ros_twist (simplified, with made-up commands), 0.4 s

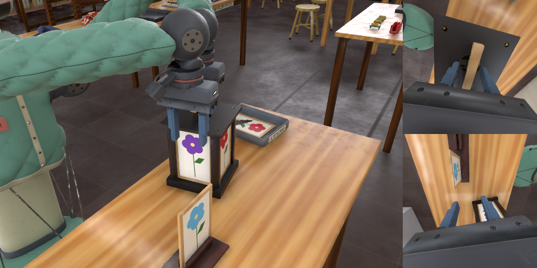R 791 173 279, 0 -1 -100, -92 -39 0, 51. L 648 349 234, 0 1 -100, 92 39 0, 50. Camera 1254 -232 657, -62 59 -52, 70 71 -2

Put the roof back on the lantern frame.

right_twist: {linear: {x: 0.000, y: 0.000, z: 0.000}, angular: {x: 0.00, y: 0.00, z: 0.00}}
right_gripper: {position: 0.051}
left_twist: {linear: {x: -0.001, y: 0.006, z: 0.113}, angular: {x: 0.00, y: -0.01, z: 0.00}}
left_gripper: {position: 0.050}
